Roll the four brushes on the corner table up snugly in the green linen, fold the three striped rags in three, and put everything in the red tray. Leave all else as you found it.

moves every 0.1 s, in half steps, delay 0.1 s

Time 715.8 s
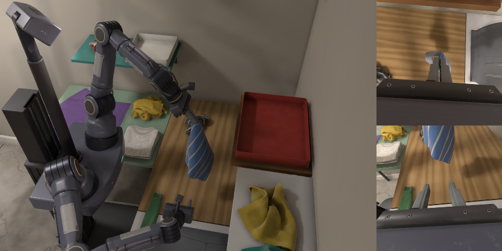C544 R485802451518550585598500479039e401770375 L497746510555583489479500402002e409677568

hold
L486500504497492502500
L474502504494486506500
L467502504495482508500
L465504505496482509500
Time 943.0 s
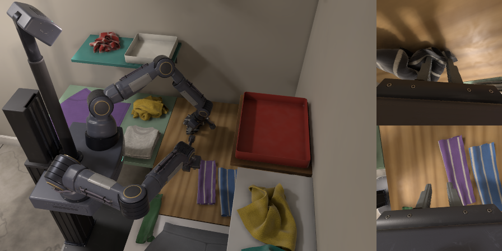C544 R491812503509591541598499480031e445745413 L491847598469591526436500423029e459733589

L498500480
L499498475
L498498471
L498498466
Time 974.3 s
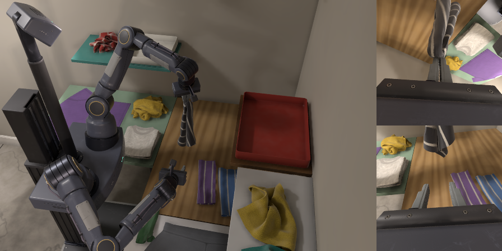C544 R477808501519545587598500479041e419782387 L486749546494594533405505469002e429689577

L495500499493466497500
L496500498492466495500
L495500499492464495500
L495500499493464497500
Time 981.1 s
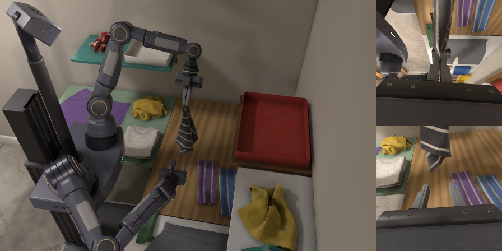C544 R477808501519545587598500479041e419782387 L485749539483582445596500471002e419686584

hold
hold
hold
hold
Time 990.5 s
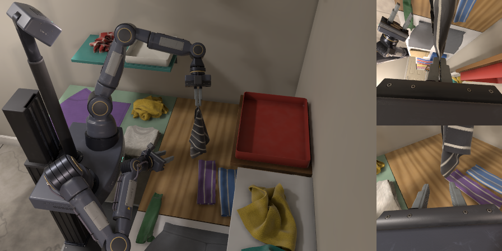C544 R466803513560545566574500433041e423800401 L500747535501570429600500502002e423689586

hold
hold
hold
hold
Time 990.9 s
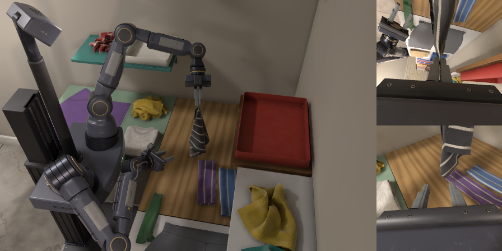C544 R466803513560545566574500433041e423800401 L500747535501570429600500502002e423689586

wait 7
R500498496500496500500 L496498500505514497500
R500498493500494500500 L492498502509528492500
R502500492498492501500 L491500501510536489500
R500500493498492501500 L489500502510536489500
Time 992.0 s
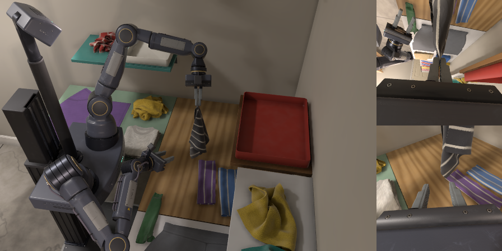C544 R466803513558545568576500435041e423798399 L499747535496573431600497492002e425690585

R502500492498490501500 L489500505510536489500
R501500490498490501500 L487500506512536488500
R501500490498492501500 L486502504510534489500
R501500490498492501500 L486502504511534491500
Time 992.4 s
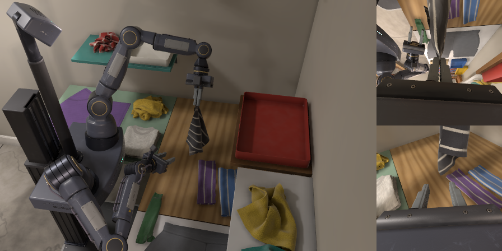C544 R467803511553547571580500440041e422792394 L497747536485578440593491465002e429692584

R501500490498492501500 L487502506511536491500
R501500490498492501500 L486502504510536489500
R503500489498490501500 L486500504510536489500
R503500489498490501500 L486500504510534489500
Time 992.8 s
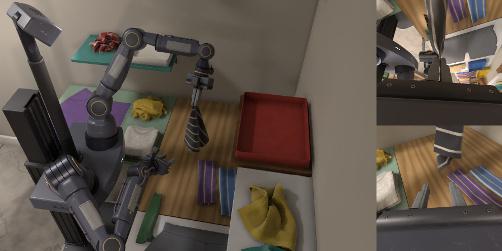C544 R468804509548548573584500445041e422786391 L495748537477584451580488441002e432693582

R503500489498492501500 L487502506510534489500
R501500490498492501500 L487502506510536489500
R501500490498492501500 L487500506511536491500
R503500489497490499500 L486500504511534491500
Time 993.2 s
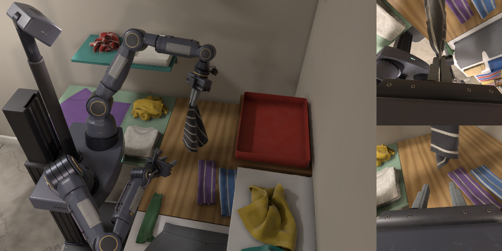C544 R469804507543550575587500451041e422777387 L493749538472589464561487422002e433693580

R503500489497490499500 L486500504512536488500
R501500490498492501500 L487500506510536489500
R501500490498492501500 L489500505510534489500
R503500489498492501500 L490502503510534489500
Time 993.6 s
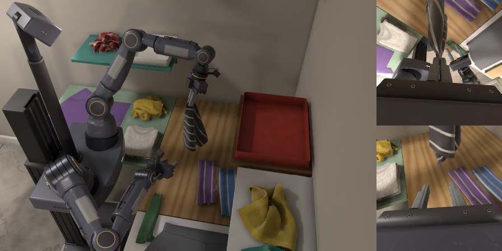C544 R469804504538551577590499457041e422767385 L490749539472594479538490408002e433692578

R501500490498490501500 L489500502510536489500
R503500489498492501500e506444506 L490498503510536489500
R503500489498492501500e503462505 L492498502510534489500
R502498492498492501500e499482498 L494500501510534489500
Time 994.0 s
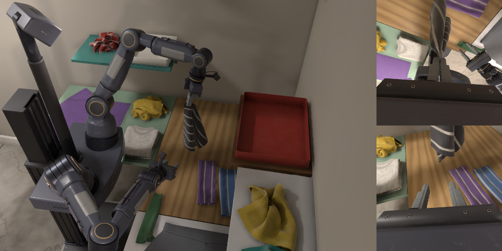C544 R471805502532552579593500462041e423756385 L489749539475597493512496401002e431690576

R502498492500492500500e495508496 L494500501506536494500e503502501
R502500492500494500500e490530492 L494498501503536498500
R502500492500494500500e489534490 L496500500503534501500
R502498492500494500500e490530492 L495496499501536502500
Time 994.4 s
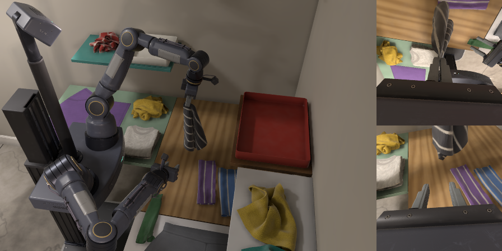C544 R471805500528553580594500467041e421756384 L488749540480598503486500401002e431690576

R501500490502494499500e490532495 L495498499501536502500
R502498492502496499500e491532496 L496498500501536502500
R500498493500496500500 L495500499500536500500
R502498492500494500500 L495502499500536500500
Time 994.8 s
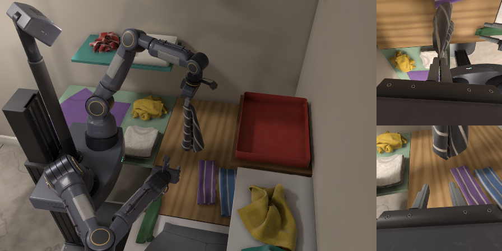C544 R472804498525552582596500471041e419762383 L487749539480598510460501408002e432690575

R501498490502494499500 L495498499500536500500
R502498492502494499500 L495498499503536501500
R502500492500494500500 L493498497503536501500
R504500491500496500500 L495498496500534500500
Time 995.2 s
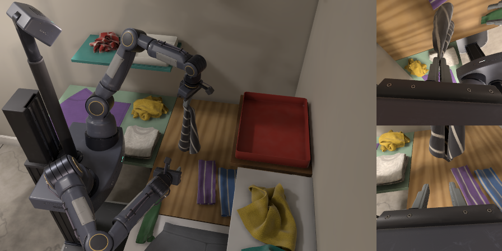C544 R473804496521551583597500475041e417767382 L487749539483597515437501422002e432690575

R502498492500496500500 L496498498500534500500
R500498493500494500500 L495498499501534502500
L495498499501522502500
hold
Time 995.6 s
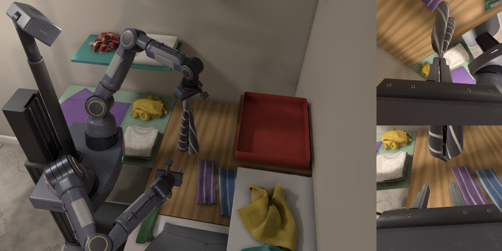C544 R474804494518551584598500479041e416770382 L486749538487597520419501441002e432690575

hold
hold
hold
R498500501 L499500503
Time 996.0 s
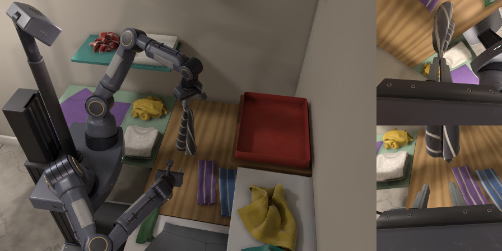C544 R474804494517551584598500480041e416771382 L486749538487597520417501444002e432690575

R499500503
hold
hold
hold
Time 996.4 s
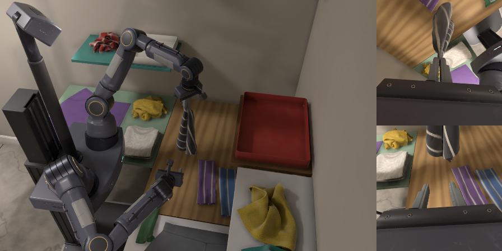C544 R474805494517551584598500480041e417771382 L486749538487597520418501443002e432690575

hold
R501498497500498500500 L497498499500516500500
R502498492502496499500 L496498498500530500500
R502498492502494499500 L493498497500536500500
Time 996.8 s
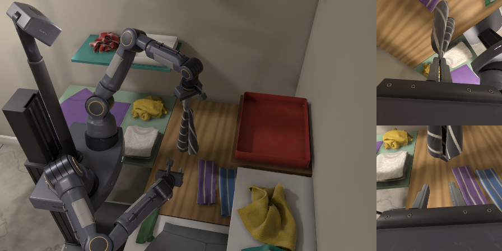C544 R474804494517551584598500480041e417771383 L486749538488597521415501447002e432690575

R502500492500494500500 L493498497500536500500
R501500495500494500500 L495498496502536499500
R501498495500496500500 L495500496503536501500
R502498492500496500500 L495500496501538502500
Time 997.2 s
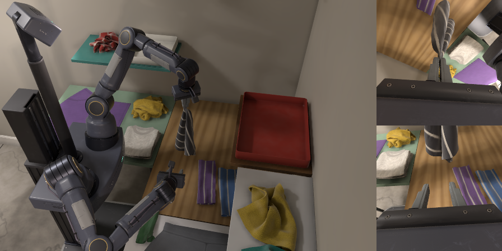C544 R475805492513551585599500484041e416774383 L485749537494597524404501471002e430689576

R502498492500494500500 L495498496501536502500e500504507
R501500495502494499500 L495498496500536500500
R501500495502494499500 L498498497500536500500
R501498495500496500500 L497498495500536500500
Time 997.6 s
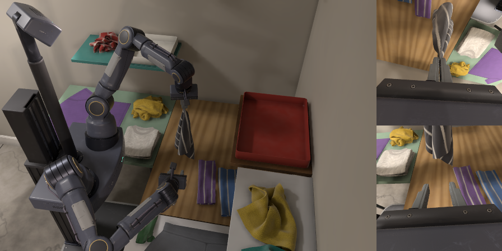C544 R476805491510550586599500488041e416776383 L485749536500597525400501498002e429689577

R502498496500496500500 L497500495502536499500
R501498497500494500500 L498500497502536496500
R501500497 L497498495505534492500
R501498497502496499500 L497498495506534491500
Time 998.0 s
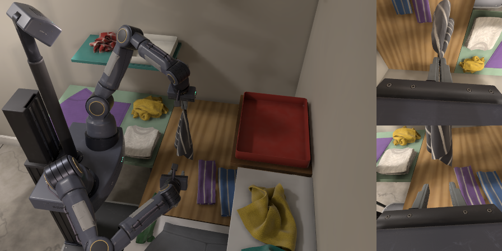C544 R476804489507550586600500492041e417777384 L485749535508596525403501525002e427688578

R500498496502496499500 L496498493505534490500
R501498495502496499500 L496498493505534490500
R501500497500496500500 L496498493505534490500
R501500497500496500500 L498498492504534491500
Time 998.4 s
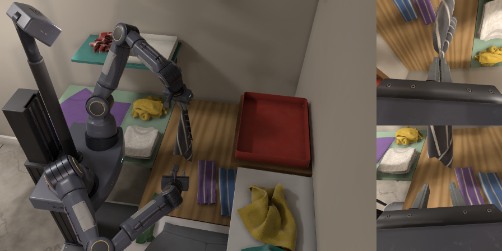C544 R477804488505549587600500495041e417778384 L484749534521594526413506548002e423686579

R501498497502496499500 L499498491504534491500
R501498497502496499500 L499498491505534490500
R501500497500496500500 L497496490505536490500
R501500497500496500500 L497496490505536490500
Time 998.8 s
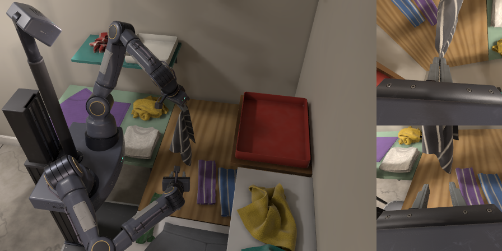C544 R477804488502548588600499498041e417779385 L485749532534591523428510569002e418684580

R499498498500496500500 L498498489505534490500e481496511
R501498497503496501500 L498498489504534491500
L498498489504534491500
R501498497500496500500 L497498490505534490500
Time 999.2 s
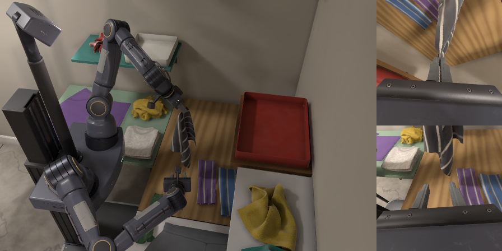C544 R478804487499548588600500501041e418780386 L485749529546588516449511585002e412683582

R501498497500496500500 L497496490505536490500
R501498497502496499500 L499496491506536491500
R499500498502496499500 L498498489505536490500
R500500500500496500500 L498498489504534491500
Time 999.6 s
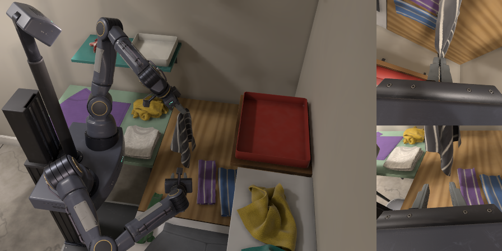C544 R478804486497547588600500504041e419781386 L485748527555584506474510596002e405681583

R500498500500496500500 L498498492504534491500
R501498497500496500500 L498496492505534490500
R501498497502496499500 L498498492505534490500
R499498498502496499500 L498498492505534490500
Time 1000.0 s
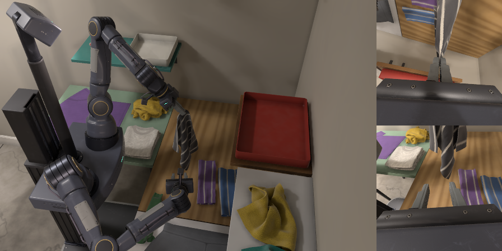C544 R479804486494547588600500507041e420781387 L485748525561579495499507600002e397680583

R499500498501496502500 L498498492505534492500
R499500498500496500500 L498498492505536492500
R500498500500496500500 L498498497504534491500
R500498500 L497498499503520493500
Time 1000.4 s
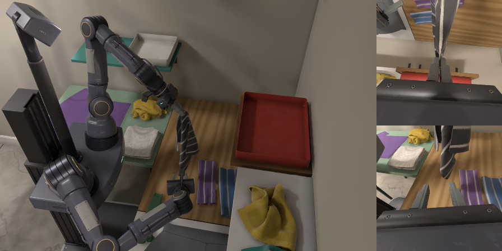C544 R479805485492546589600500510041e420781388 L485748523563576482525502597002e390678581

L497498499
hold
hold
hold
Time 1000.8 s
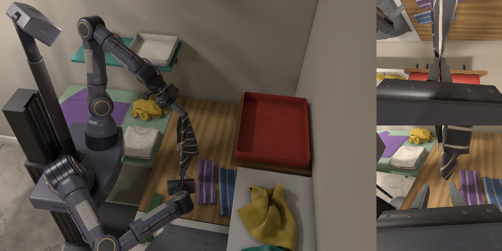C544 R479805485491546588599500511041e421781388 L485748522563574477534500594002e388678580

hold
hold
hold
hold
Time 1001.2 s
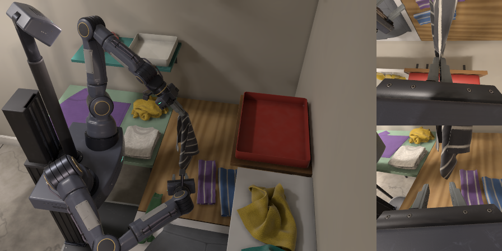C544 R479805485491546588599500510041e421781388 L485748522563574478534500594002e388678580

hold
hold
hold
hold
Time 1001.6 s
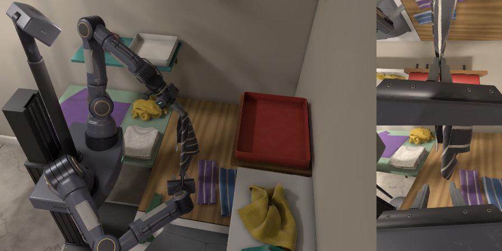C544 R479805485491546588599500510041e421781388 L485748522563574478534500594002e388678580

hold
hold
hold
hold
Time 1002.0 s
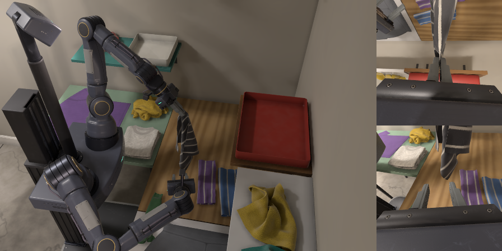C544 R479805485491546588599500510041e421781388 L485748522563574478534500594002e388678580

hold
hold
hold
hold
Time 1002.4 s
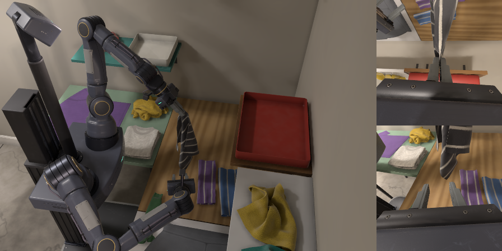C544 R479805485491546588599500510041e421781388 L485748522563574478534500594002e388678580

hold
hold
hold
hold
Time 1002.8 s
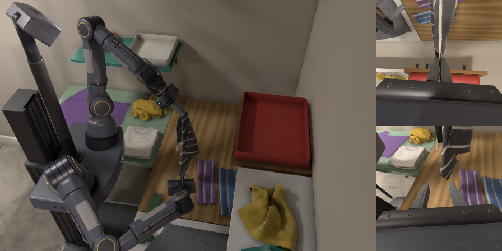C544 R479805485491546588599500510041e421781388 L485748522563574478534500594002e388678580

hold
hold
hold
hold
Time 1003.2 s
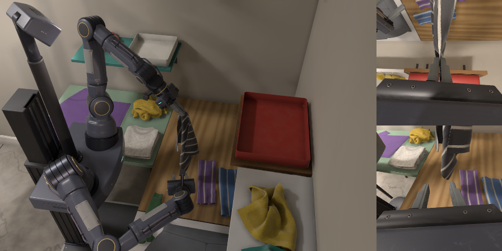C544 R479805485491546588599500510041e421781388 L485748522563574478534500594002e388678580

hold
hold
hold
hold
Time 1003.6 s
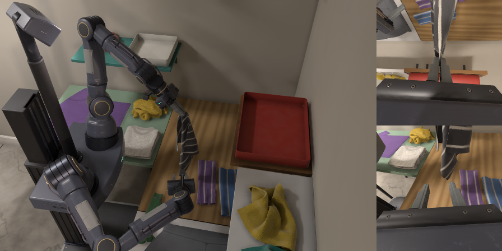C544 R479805485491546588599500510041e421781388 L485748522563574478534500594002e388678580

hold
hold
hold
hold
R494494513502504499497
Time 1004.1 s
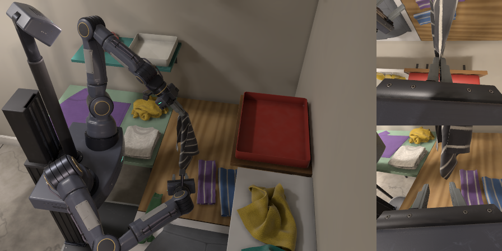C544 R479805485491546588599500510041e421781388 L485748522563574478534500594002e388678580

R488490523502506499496e498506501
R485488530500506500500
R485488530500508500500
R487490529500508500500
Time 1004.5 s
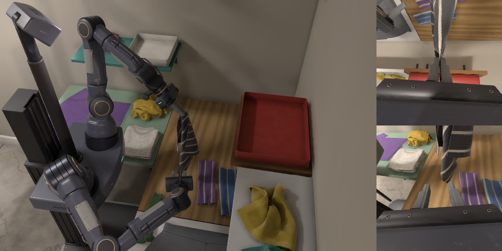C544 R478803489494545589600500507037e420782388 L485748522563574478534500594002e388678580

R487490529500508500497
R487488529500508500500
R485488530500508500500
R486488527500506500500
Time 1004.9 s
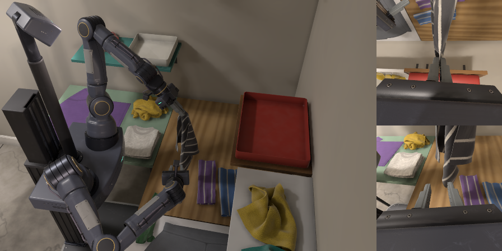C544 R475801495499545589600500501034e421779387 L485748522563574478534500594002e388678580

R488490526500506500500
R492492517
hold
hold
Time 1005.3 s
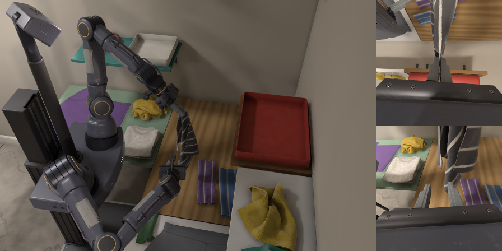C544 R473799500503545589600500497034e422777388 L485748523563574478534500594002e388678580

hold
R498500508500506500500
R497502518500510500500e503496501
R494502525499510498500e507492503
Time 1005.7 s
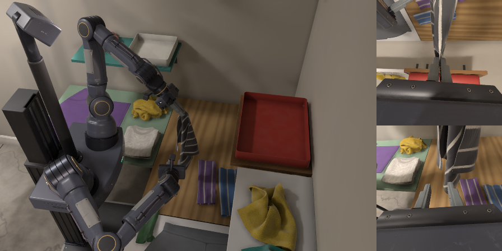C544 R473799501505545589600500494034e422776387 L485748522563574478534500594002e388678580

R493502527499510498500
R493500527500510500500
R493502527500510500500
R495502526500510500500
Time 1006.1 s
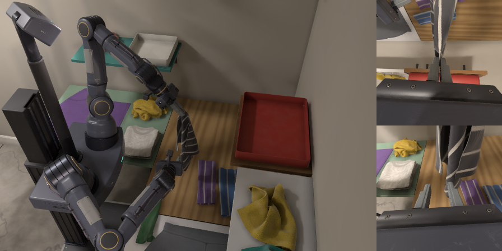C544 R472800507512545588599500487034e424773388 L485748522563574478534500594002e389678580

R498502524500510500500
R500502523
R502502520500502500500
R502502520
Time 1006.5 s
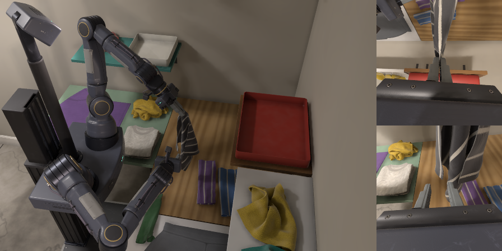C544 R472801512516545588598500482034e428767390 L485748523563574478534500594002e389678580

R502502520
R502502520
R501502518
R501500518
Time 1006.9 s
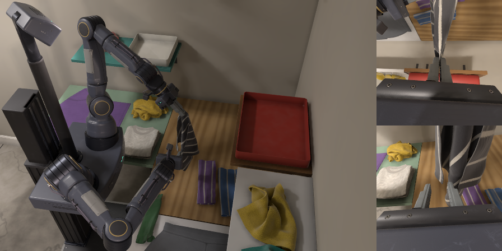C544 R473801516517546587598500481034e431766394 L485748523563574478534500594002e389678580

R502500515
R501502513
R500502512
R500500507
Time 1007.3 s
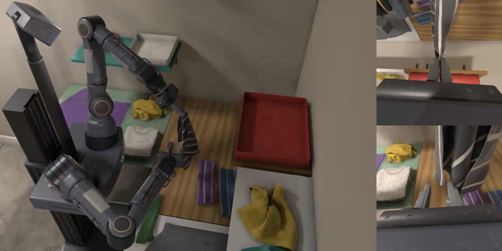C544 R474802520517546587598500482034e434765396 L485748523563574478534500594002e388678580

R499498503
hold
hold
hold
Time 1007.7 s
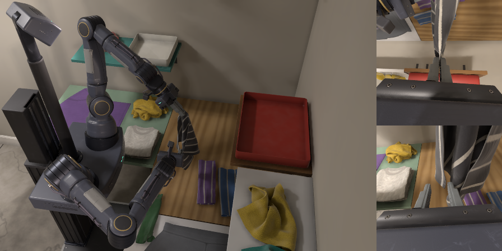C544 R474802520517546587598500481034e435765397 L485748523563574478534500594002e388678580

hold
R500500507
R501502513
R503504517
R502504515
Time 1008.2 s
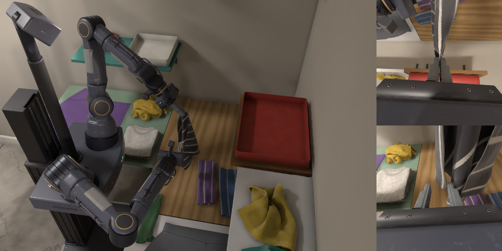C544 R474802522517545588598500481034e436764398 L485748523563574478534500594002e388678580

R502504515e511504514
R502502515e510504513
R501500509
hold
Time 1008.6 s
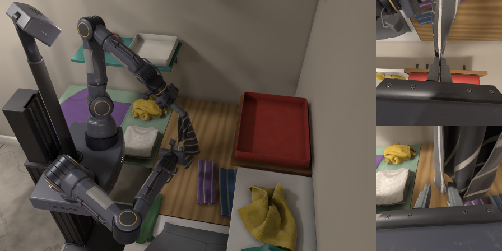C544 R475803525517546587598500481034e438765401 L485748523563574478534500594002e388678580

hold
R498498501500502500496
hold
hold
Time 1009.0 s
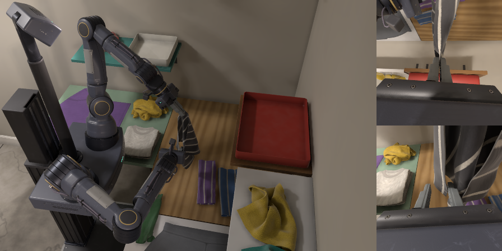C544 R475803525517545587598500481034e439764402 L485748523563574478534500594002e388678580

R499500498
R499500498502500499496
hold
hold
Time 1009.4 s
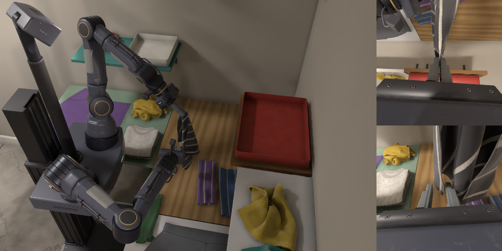C544 R475803525517545588598500481026e438764401 L485748523563574478534500594002e388678580

R498498501
R498498501500498500496
R500498500
hold
